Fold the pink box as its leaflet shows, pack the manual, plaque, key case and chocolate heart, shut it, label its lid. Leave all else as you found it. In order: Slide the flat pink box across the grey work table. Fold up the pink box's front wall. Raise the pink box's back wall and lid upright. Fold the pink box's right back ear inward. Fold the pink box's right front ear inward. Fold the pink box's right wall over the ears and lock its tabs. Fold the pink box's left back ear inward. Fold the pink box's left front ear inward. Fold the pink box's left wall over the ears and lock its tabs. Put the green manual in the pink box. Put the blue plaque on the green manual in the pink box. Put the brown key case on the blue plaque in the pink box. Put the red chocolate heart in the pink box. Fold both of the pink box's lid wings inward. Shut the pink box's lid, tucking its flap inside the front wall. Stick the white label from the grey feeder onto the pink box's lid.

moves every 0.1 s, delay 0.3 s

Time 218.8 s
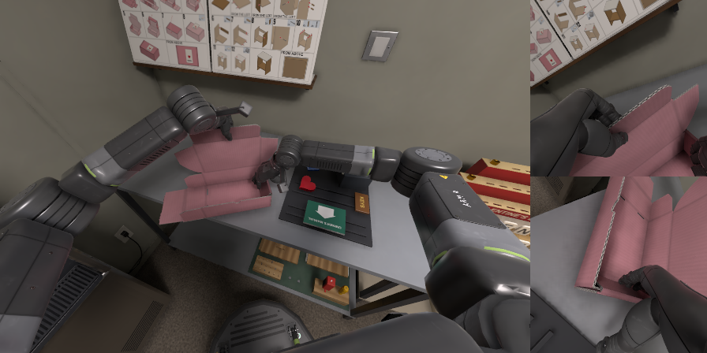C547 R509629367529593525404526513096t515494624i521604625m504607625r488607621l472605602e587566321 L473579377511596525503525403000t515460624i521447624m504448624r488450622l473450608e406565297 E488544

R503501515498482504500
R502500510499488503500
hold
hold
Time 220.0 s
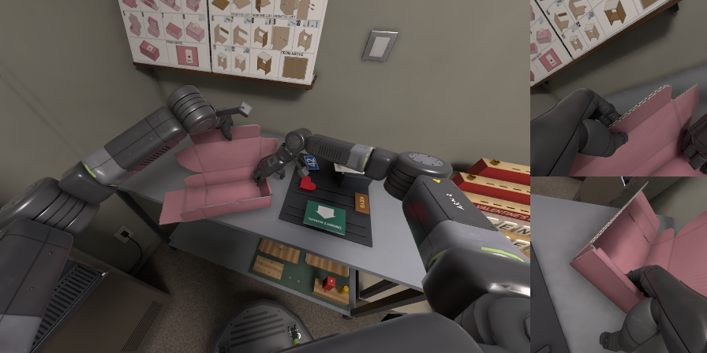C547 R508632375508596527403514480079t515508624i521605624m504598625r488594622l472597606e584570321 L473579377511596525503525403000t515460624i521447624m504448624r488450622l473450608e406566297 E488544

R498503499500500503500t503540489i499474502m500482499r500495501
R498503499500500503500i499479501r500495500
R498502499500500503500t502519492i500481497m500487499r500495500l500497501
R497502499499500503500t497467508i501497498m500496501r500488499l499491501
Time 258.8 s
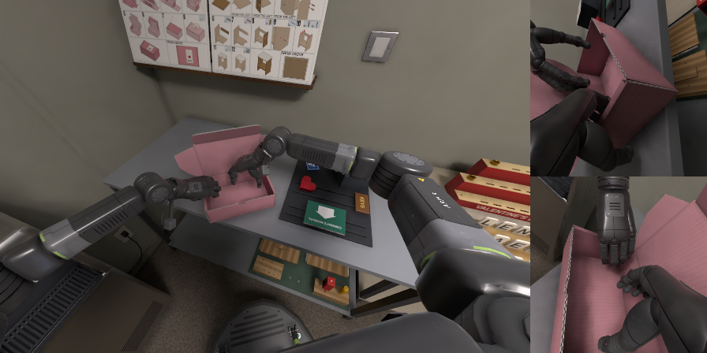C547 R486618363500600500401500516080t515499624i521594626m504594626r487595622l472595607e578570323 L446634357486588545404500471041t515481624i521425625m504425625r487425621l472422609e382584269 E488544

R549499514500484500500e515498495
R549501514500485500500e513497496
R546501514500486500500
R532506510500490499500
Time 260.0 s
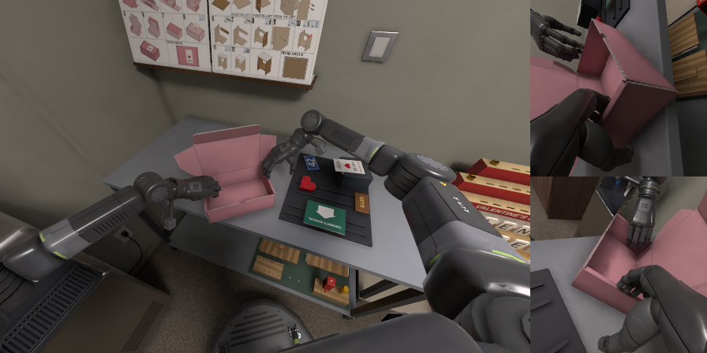C547 R515619373499600500402499478080t515499624i521594626m504593624r487595622l472595607e585570321 L446634357486588545404500471041t515481624i521425625m504425625r487425621l472423609e382584269 E488544

R501507499
R501509499m499502502
R501510499
R501511499
R501512499
Ri500500499m499503502
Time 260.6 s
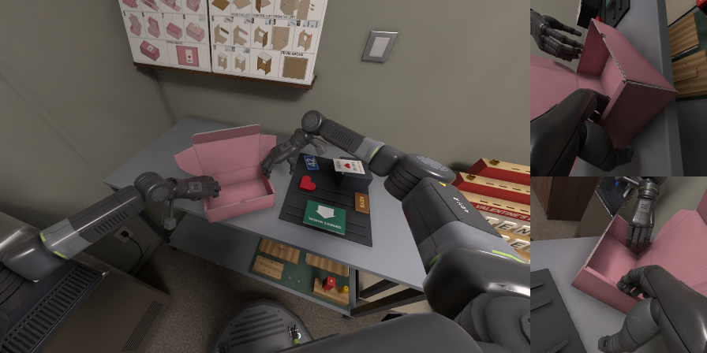C547 R515619373498600500402498478080t515499624i521594626m504593624r487595622l472595607e585571321 L446634357486588545404500471041t515481624i521425625m504425625r487425621l472423609e382584269 E488544

hold
Rm499504503
hold
R501509499t500499500i500501500m498505503r500501500l500501499 L500497499
R501497499500501496500t500493500i500507501m498512502r500507500l500506497 L502482494e494490499
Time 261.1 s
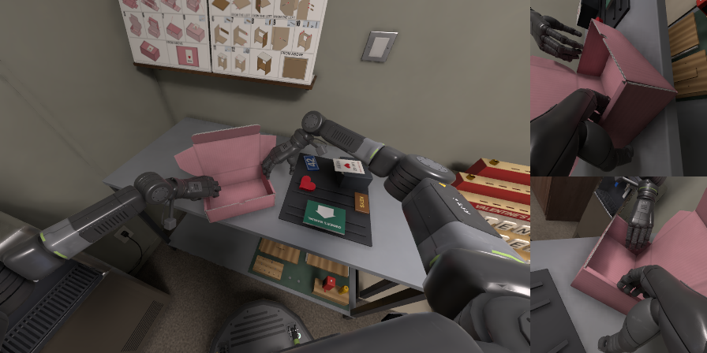C547 R515619373497600500402497478080t515499624i521594625m504593624r487595622l472595607e585571321 L446634357486588545404500471041t515481624i521425625m504425625r487425621l472423609e382584269 E488544

R502484498500503496500t501489499i500508501m498518501r500508500l500508496 L503466488499499499500
R505480494500509497500i500506500m499521499r500508500l500507497 L503457484498497497500
R509483489500516498500i500505499m501508499r500506500l500506497 L500461482496494494500
R513491485500520499500m501498500l500503498e531493485 L495470485495490490500
R514496486500521499500m501493500e531493483 L491482489493488488500
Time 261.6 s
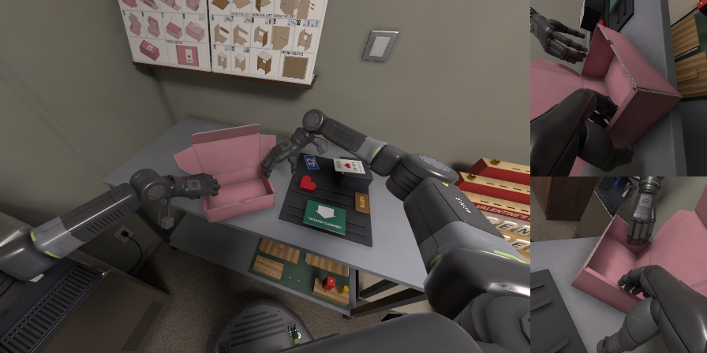C547 R516617372498600500402498480095t515493624i521601625m503603627r487601622l472599605e587570320 L446627354486588545404500470041t515481624i521425625m504425625r487425621l472423609e380581268 E488544

R513498487500521500500e528493483 L489490493492487486500
R512498487500521500500 L489491494492486486500
R512497487500521500500 L488490494492486486500
R513497486500521500500 L488490492492486486500
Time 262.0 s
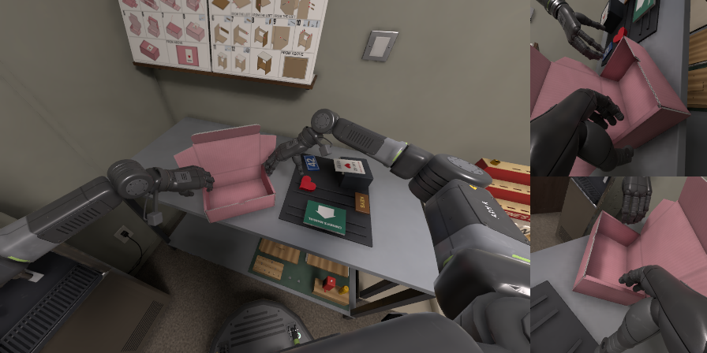C547 R520613368500600500400500503096t515488623i521606624m503609626r487607622l473602603e597567315 L445616349492592538409509459041t515481624i521425625m504425625r487425621l472423609e376577264 E488544

R514497486500521500500 L488490492492486486500
R513497486500520500500 L489490492493486486500
R513498487500520500500 L489491493493487486500
R512498487500521500500 L488491493492487486500
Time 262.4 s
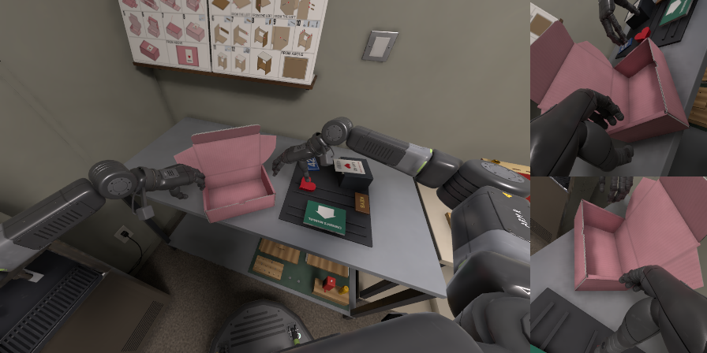C547 R526613362500600500406500535096t516488623i521606624m504606626r487607622l473602604e609564305 L440612346506597525423520439041t515481624i521425625m504425625r487425621l472423609e372576257 E488544

R513498487500521500500 L488490493492486486500
R513497486500521500500 L488490492492486486500
R513497486500521500500 L488491492492486486500
R513497486500521500500 L488491492493486486500
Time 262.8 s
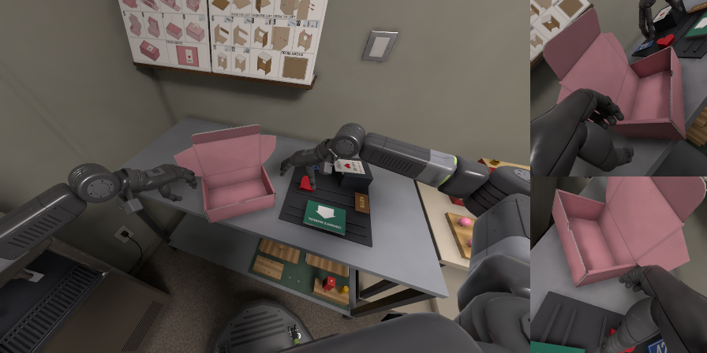C547 R530612358500600500418500557096t516488623i521606624m504606626r487607622l473602604e614562301 L437609343518597518438526426041t515481624i521425625m504425625r487425621l472423609e370575253 E488544

R512498487500520500500 L488492492493487486500
R513498488499520500500 L488491492493487486500
R513498489499521500500 L488491492492487486500
R513497491500521500500 L488491492492486486500
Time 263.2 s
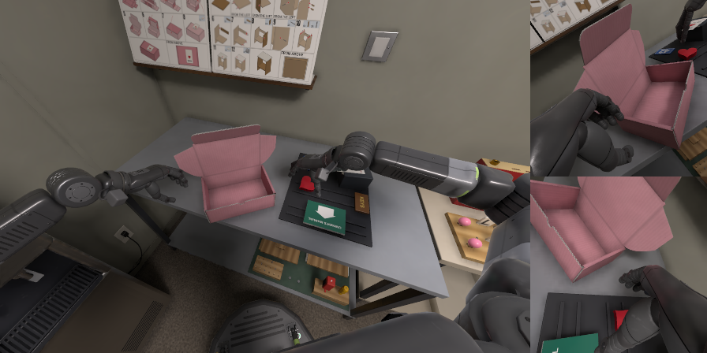C547 R535611353500600500437500578096t516488623i521606624m504606626r487607622l473602604e619561295 L433606341534593513459527413041t515481624i521425625m504425625r487425621l472423609e367573246 E488544

R512498496500521500500 L488492492492486486500
R512498503500520499500 L490493492493487487500
R512498506500520499500 L493495495495492492500
R512498507500521500500e495499507
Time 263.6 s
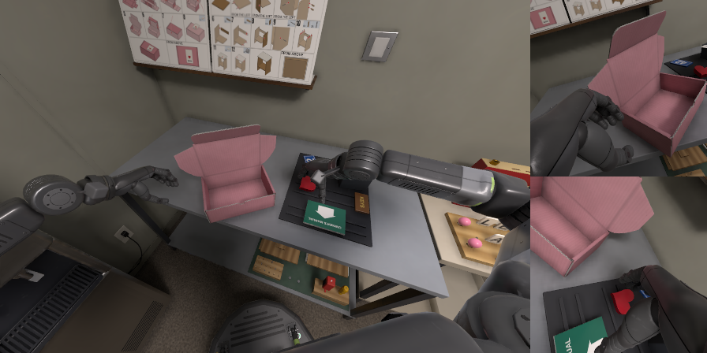C547 R541610348500600500465500594096t516488623i521606624m504606626r487607622l473602604e622561291 L428602337551585511484522404041t515481624i521425625m504425625r487425621l472423609e364569238 E488544

R511498505500521500500
R511498504500521500500
R511498501500520499500
R511500499500520499500
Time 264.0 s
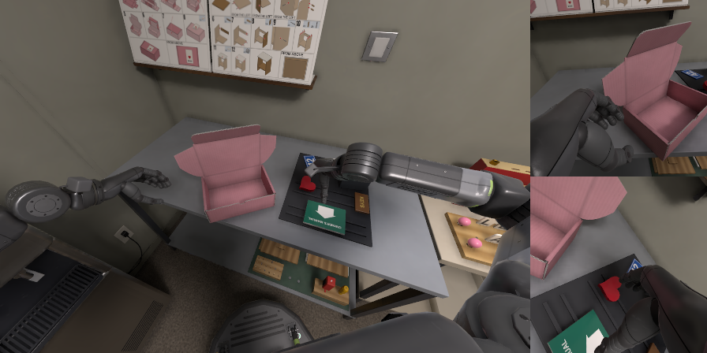C547 R546610350500600500493500600096t516488623i521606624m504606626r487607622l473602604e620561294 L426600336558581511495517402041t515481624i521425625m504425625r487425621l472423609e364568235 E488544

R510508497500520500500
R509519494500518500500
R507533491500511500500
R504539489
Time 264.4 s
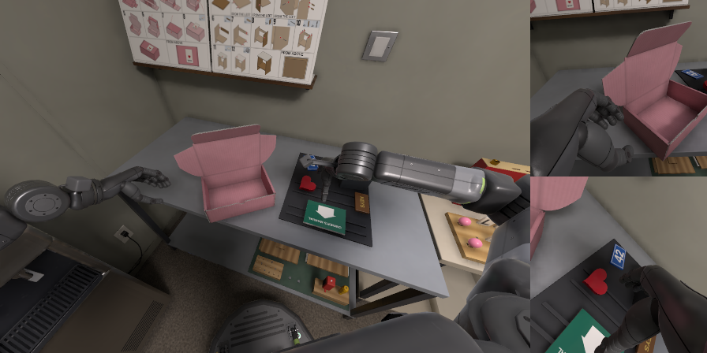C547 R550610351500600500520500598096t516488623i521606624m504606626r487607622l473602604e618562296 L426600336558581511495517402041t515481624i521425625m504425625r487425621l472423609e364568235 E488544

R502529491
hold
R500501499500500500500
hold
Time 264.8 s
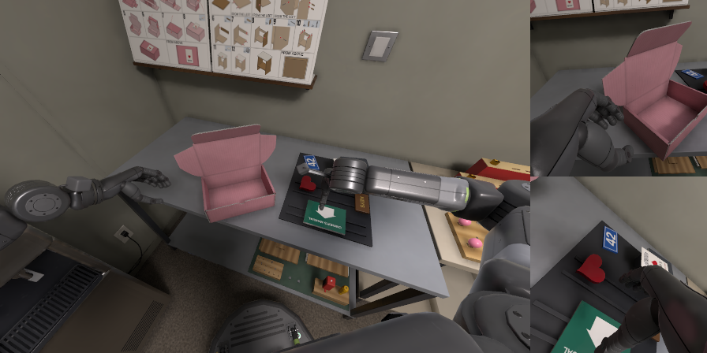C547 R552621348500600500533500594096t516488623i521606624m504606626r487607622l473602604e618566295 L426600336558581511495517402041t515481624i521425625m504425625r487425621l472423609e364568235 E488544

hold
hold
R500499500
R500499501
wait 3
